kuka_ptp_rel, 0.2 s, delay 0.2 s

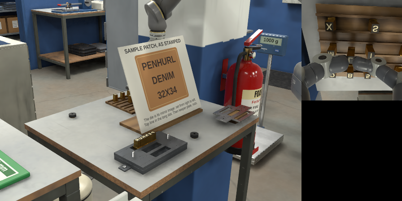R joints 43 55 -2 74 -14 59 -112, 544 -465 52, 1 0 -100, 63 78 0, 5, tips 0 -17 158, 30 114 165, 0 11 160, -30 115 165. Torso joints 791. Base. Camera 418 760 446, 11 -93 -35, -99 -12 1

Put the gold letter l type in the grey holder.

PTP_REL {A1 -0.08, A2 -0.51, A3 -0.09, A4 -1.23, A5 -0.63, A6 2.10, A7 -0.62}
GRIP(1.1)
